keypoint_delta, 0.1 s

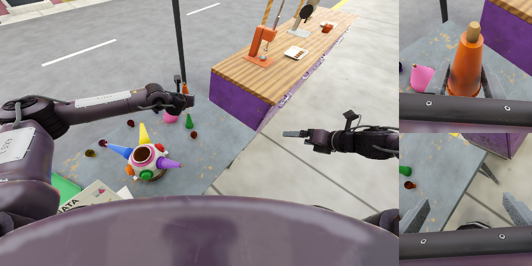R 400 471 274, -26 80 54, 92 37 -10, 110. L -69 472 519, 10 57 82, 99 0 -12, 46. Base. Head 0 57. Camera 1559, 0 84 54, 100 0 0

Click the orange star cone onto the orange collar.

R501501501500499499500500499 L482483490504522479517507498
